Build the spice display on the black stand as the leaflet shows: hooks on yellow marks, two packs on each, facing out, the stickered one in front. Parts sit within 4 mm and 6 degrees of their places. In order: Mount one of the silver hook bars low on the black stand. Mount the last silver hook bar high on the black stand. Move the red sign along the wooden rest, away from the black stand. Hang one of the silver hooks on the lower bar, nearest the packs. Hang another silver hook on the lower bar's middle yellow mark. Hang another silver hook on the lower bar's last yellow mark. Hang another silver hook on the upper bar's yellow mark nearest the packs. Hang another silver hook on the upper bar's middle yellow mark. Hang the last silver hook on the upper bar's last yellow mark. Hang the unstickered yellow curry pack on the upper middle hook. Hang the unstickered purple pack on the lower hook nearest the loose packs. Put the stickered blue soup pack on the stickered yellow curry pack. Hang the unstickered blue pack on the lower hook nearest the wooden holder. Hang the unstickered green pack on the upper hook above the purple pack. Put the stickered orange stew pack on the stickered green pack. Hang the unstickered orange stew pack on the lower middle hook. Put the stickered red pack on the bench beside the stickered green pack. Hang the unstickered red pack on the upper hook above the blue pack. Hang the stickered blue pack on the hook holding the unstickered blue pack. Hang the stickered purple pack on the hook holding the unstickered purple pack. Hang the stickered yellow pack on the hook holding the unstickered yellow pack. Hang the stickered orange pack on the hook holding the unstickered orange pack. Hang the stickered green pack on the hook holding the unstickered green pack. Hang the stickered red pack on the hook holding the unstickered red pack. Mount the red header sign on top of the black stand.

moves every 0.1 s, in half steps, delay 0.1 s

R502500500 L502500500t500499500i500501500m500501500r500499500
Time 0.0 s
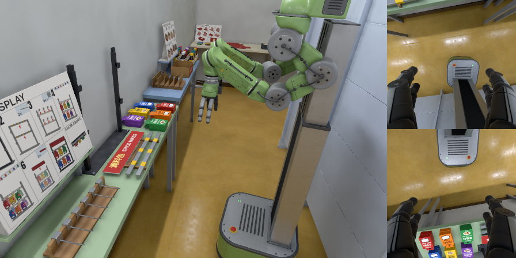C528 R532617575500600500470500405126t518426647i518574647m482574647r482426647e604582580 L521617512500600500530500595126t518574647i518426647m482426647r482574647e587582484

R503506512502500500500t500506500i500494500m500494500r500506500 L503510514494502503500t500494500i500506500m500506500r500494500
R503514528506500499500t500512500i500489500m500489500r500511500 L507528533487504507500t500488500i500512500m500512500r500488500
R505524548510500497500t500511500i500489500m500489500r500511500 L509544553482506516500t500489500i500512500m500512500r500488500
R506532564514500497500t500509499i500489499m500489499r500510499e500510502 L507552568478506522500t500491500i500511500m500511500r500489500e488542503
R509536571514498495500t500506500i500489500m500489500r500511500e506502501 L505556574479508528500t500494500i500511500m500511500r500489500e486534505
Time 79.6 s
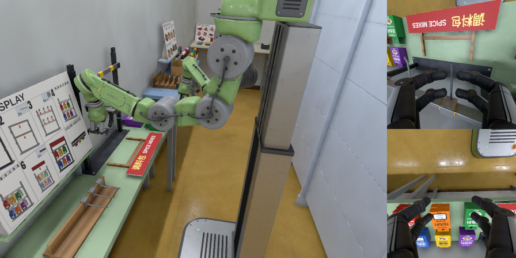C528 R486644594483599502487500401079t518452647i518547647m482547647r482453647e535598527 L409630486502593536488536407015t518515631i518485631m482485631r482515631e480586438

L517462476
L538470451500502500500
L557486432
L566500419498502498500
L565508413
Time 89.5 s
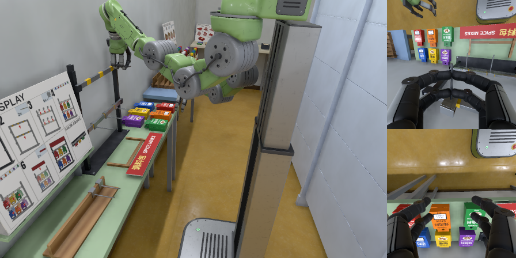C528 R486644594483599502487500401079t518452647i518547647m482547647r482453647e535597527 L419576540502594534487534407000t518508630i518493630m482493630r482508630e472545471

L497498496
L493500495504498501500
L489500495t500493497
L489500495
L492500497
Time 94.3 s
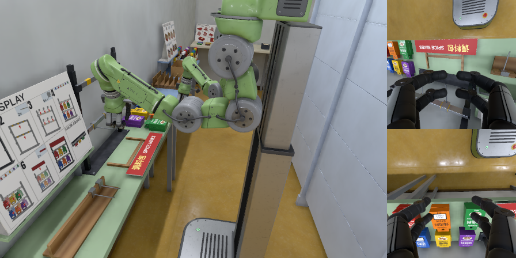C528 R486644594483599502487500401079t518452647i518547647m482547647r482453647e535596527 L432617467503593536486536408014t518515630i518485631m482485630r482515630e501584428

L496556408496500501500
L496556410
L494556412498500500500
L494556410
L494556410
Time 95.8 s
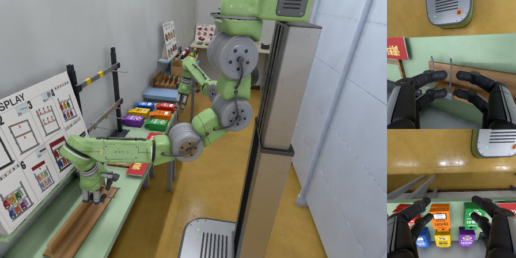C528 R486644594483599502487500401079t518452647i518547647m482547647r482453647e535596527 L425658419504594534485534407014t518515630i518485631m482485630r482515630e498599416

hold
hold
hold
Le496510499
hold
hold
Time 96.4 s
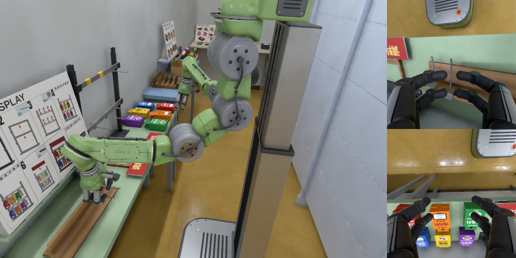C528 R486644594483599502487500401079t518452647i518547647m482547647r482453647e535596527 L425658419503594534485534407014t518515630i518485631m482485630r482515630e498600416

L502500502
hold
L503506504
L503518508500502500500
L504530512
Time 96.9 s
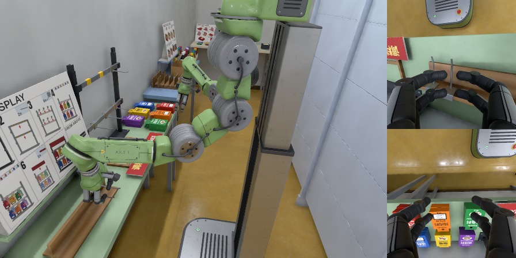C528 R486644594483599502487500401079t518452647i518547647m482547647r482453647e535596527 L425660420504594534485534407014t518515630i518485631m482485630r482515630e498600416

L502532512
L501528510
L503522508
L503514506
hold
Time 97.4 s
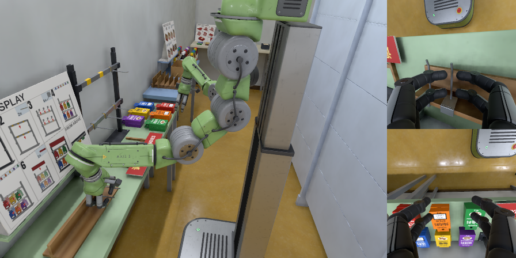C528 R486644594483599502487500401079t518452647i518547647m482547647r482453647e535596527 L426667422504594534485534407014t518515630i518485631m482485630r482515630e499603417

hold
Lt500496500i500503500m500502500r500498500
Lt500494500i500505500m500505500r500495500
Li500505500
Lt500496500i500505500m500505500r500495500
Lt500497500i500505500m500505500r500495500
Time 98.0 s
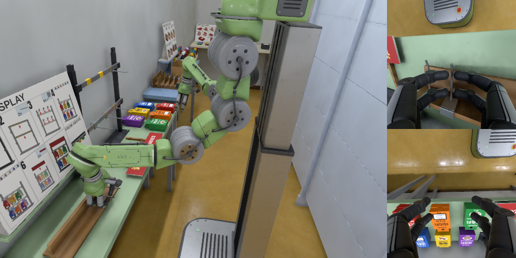C528 R486644594483599502487500401079t518452647i518547647m482547647r482453647e535596527 L426667422504594534485534407005t518510630i518489631m482489630r482511630e499603417

Lt500497500i500505500m500505500r500495500
Lt500502500i500501500m500505500r500495500
Lt500499498i500503497m500503498r500497498
Lt500495496i500508494m500508494r500492494
Lt500491494i500513491m500512491r500487491
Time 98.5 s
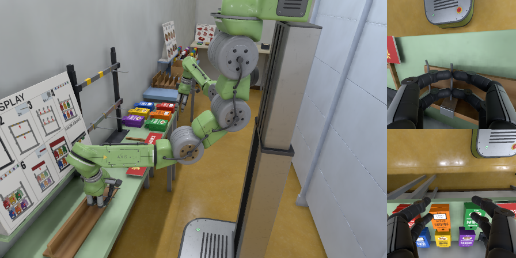C528 R486644594483599502487500401079t518452647i518547647m482547647r482453647e535596527 L426667422504594534485534407000t518508629i518493630m482493630r482507630e499603417

Lt500495497i500509495m500509494r500491494
L502494500501502504500t500495497i500510495
L502488500501502508500t500494497i500511494m500510494r500490494
L502472500t500494496i500511493r500489493
L502456500501500504500t500493496i500512493m500511493r500488493
Re500498500 L502454500i500513492m500512492r500487492e502496500
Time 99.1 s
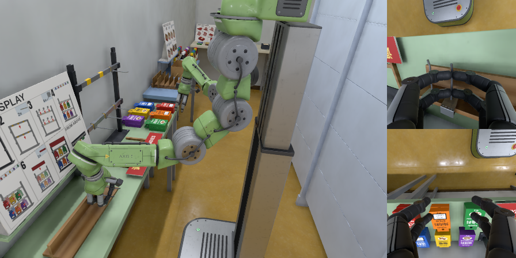C528 R486644594483599502487500401079t518452647i518547647m482547647r482453647e535596527 L426663422501594534483534408000t518508630i518493630m482493630r482508630e501602417

L502464500
L500480500
hold
hold
hold
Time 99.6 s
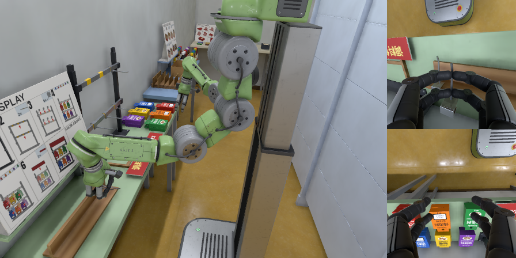C528 R486644594483599502487500401079t518452647i518547647m482547647r482453647e535596527 L426657422500594534482534408000t518508630i518493630m482493630r482507630e501602417

L505476509t500492495i500513491
L507452521
L507434539
L507422556
L507418566
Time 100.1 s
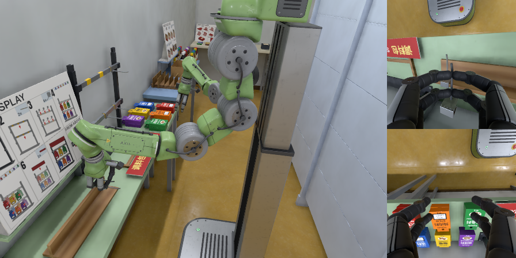C528 R486644594483599502487500401079t518452647i518547647m482547647r482453647e535596527 L427644430500594534483533407000t518508630i518493630m482493630r482507630e502597419

L505420570502498498500
L506420572
L506420574
L506420574
L506418574
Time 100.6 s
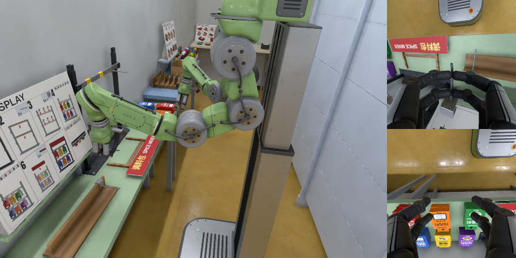C528 R486644594483599502487500401079t518452647i518547647m482547647r482453647e535596527 L428625447500594534484534407000t518508630i518493630m482493630r482507630e501587424

L506418574502500498500
L504420572e479454523
Re498504502 L500422575e473454526
L498426577500500498500e468456531
L494430579e462462535
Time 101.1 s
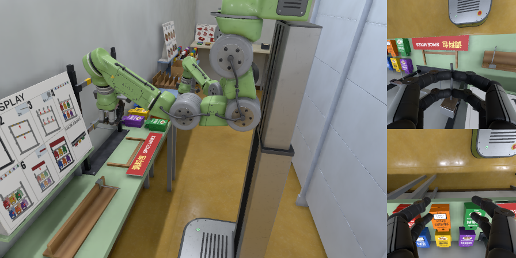C528 R486644594483599502487500401079t518452647i518547647m482547647r482453647e535596527 L428604468501594534484534407000t518508630i518493630m482493630r482507630e495575431

L489432582502498500500
L485438585502498500500
L481440587
L477444588
L473448588502498500500
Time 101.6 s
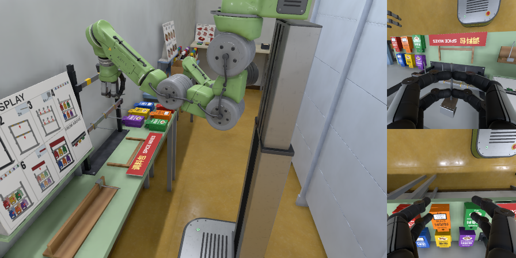C528 R486644594483599502487500401079t518452647i518547647m482547647r482453647e535596527 L424587491502594534486534407000t518508630i518493630m482493630r482507630e484562443

L471454587
L472458580
L478466563
L485476542502498502500
L494488519
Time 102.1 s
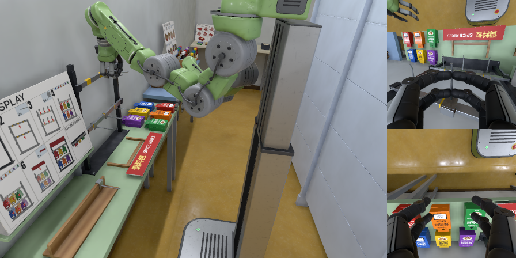C528 R486644594483599502487500401079t518452647i518547647m482547647r482453647e535596527 L417577512503594534487534407000t518508630i518493630m482493630r482507630e474552455

hold
Le504488497
hold
hold
L493500495502500502500
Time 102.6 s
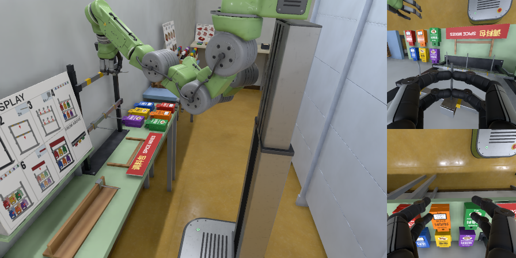C528 R486644594483599502487500401079t518452647i518547647m482547647r482453647e535596527 L416576513502594534487534407000t518508630i518493630m482493630r482507630e474551455

L487502494504500501500
L487502496
L490500497
L494498497
L498502498
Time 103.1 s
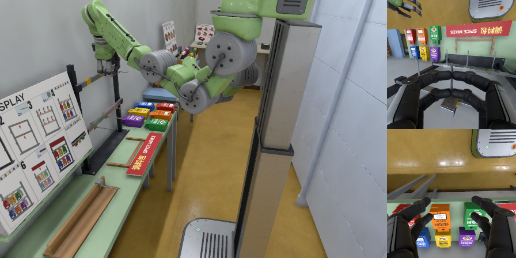C528 R486644594483599502487500401079t518452647i518547647m482547647r482453647e535596527 L413576513502593536487536408000t518508630i518493630m482493630r482507630e472551455

L500504498
L502506498
L502514498t500492494i500514490m500511493
L502520498
L502518498
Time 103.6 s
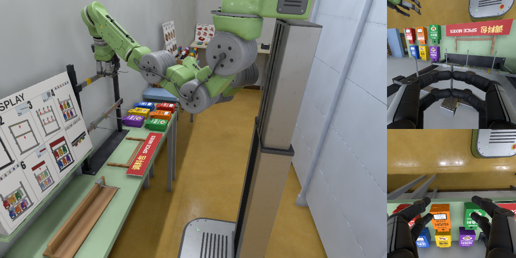C528 R486644594483599502487500401079t518452647i518547647m482547647r482453647e535596527 L413579513501593536487536408000t518508630i518493630m482493630r482507630e472553455

L501516496
L501512496
L501510496
L502506498
hold
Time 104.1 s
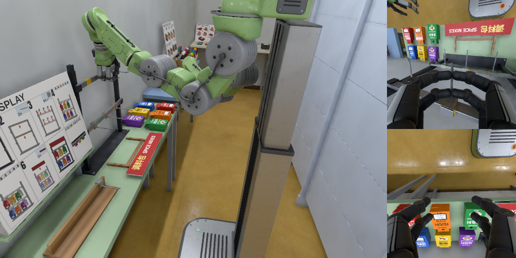C528 R486644594483599502487500401079t518452647i518547647m482547647r482453647e535596527 L413583513502593536487536408000t518508630i518493630m482493630r482507630e473555454

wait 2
L502498500t500494496i500511493m500509495r500491495
Lt500498499i500504498m500503499r500497499
Lt500501500i500499500m500499500r500501500
Lt500502500
Lt500502500i500498500m500498500r500502500
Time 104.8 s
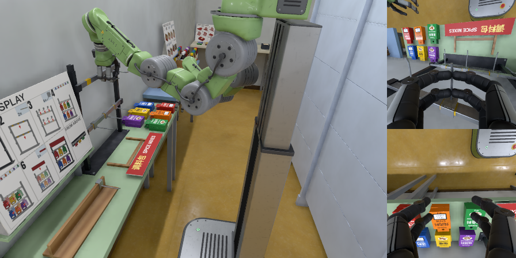C528 R486644594483599502487500401079t518452647i518547647m482547647r482453647e535596527 L413583513501593536487536408000t518508630i518493630m482493630r482508631e473555454

Lt500503500i500497500m500497500r500503500
Lt500506500i500493500m500493500r500506500
Lm500493500r500506500
Li500495500
hold
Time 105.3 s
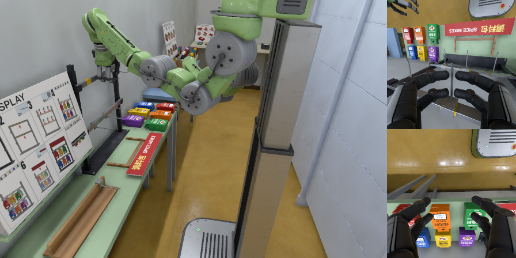C528 R486644594483599502487500401079t518452647i518547647m482547647r482453647e535596527 L413583513502593536487536408012t518515630i518487630m482486630r482514630e473555454

L503496496
L508480485500498500500
L518466471500496500500
L542480450500490500500
L561510429500484498500
